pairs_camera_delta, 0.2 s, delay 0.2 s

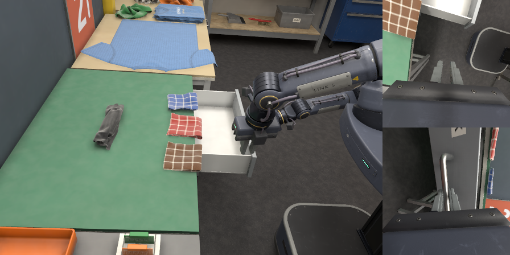R 265 4 1320, -92 37 12, -37 -73 -58, 12. L 160 61 857, -7 64 76, 99 -8 15, 16. Base. Camera 1443, 7 -79 -61

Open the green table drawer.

R: position x=+1 y=+2 z=-1 rotation rx=-0.6 ry=+0.2 rz=-0.1 grip=-12 | L: position x=+0 y=+0 z=+0 | base forward=-24 left=+0 turn_left=+0.0
